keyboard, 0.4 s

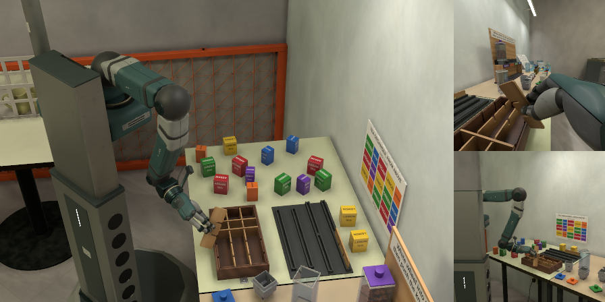R -72 1244 1260, 75 64 -17, 3 -29 -96, 0, tips 15 41 124, 21 55 125, 4 55 125. Base. Camera 1356, -1 60 80, 100 2 0

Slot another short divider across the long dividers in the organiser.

> d32 f9 w1 q3
